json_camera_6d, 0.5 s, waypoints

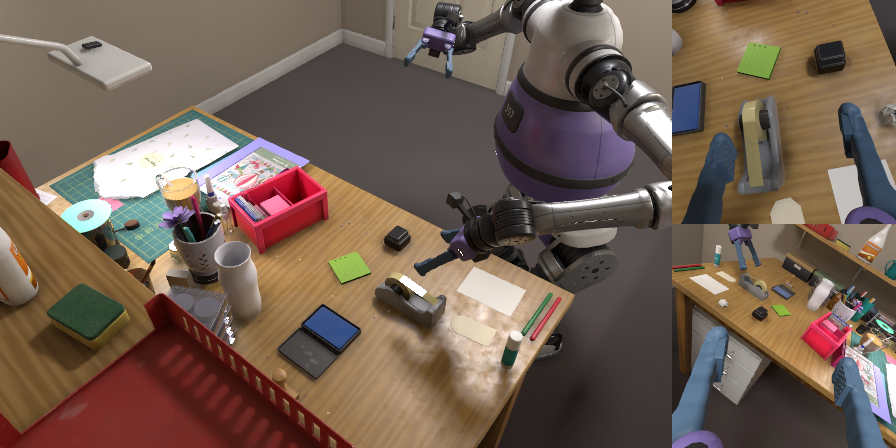R 247 -422 1429, -34 82 -45, -94 -32 13, 100. L 206 59 1110, -51 29 81, 59 -57 58, 98. Camera 941, -4 -73 -68
{"right": {"position": [0.247, -0.422, 1.429], "rotation": [0.037, -0.469, -0.883, -0.940, -0.317, 0.129], "gripper": 0.100}, "left": {"position": [0.206, 0.059, 1.110], "rotation": [-0.626, -0.771, -0.118, 0.587, -0.565, 0.579], "gripper": 0.098}}

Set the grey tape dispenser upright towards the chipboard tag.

{"right": {"position": [0.247, -0.423, 1.429], "rotation": [0.036, -0.468, -0.883, -0.940, -0.317, 0.129], "gripper": 0.100}, "left": {"position": [0.239, 0.016, 1.099], "rotation": [-0.683, -0.714, -0.156, 0.495, -0.609, 0.619], "gripper": 0.098}}
